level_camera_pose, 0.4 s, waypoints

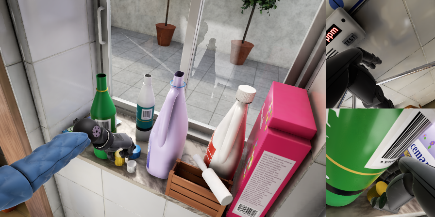R -93 593 546, -1 100 9, 79 -5 61, 31, tips 17 23 124, 26 70 125, 6 71 124, -13 40 67. L -753 153 879, 0 100 0, -40 0 -92, 96, tips 17 13 122, 29 -106 123, 6 -107 125, -18 -107 121. Camera 630, 6 56 82, 99 -11 0
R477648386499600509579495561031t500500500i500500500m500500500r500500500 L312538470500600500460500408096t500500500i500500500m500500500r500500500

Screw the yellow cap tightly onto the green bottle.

R477648386499600509579495561014t501511498i500495499m500496499r500500497
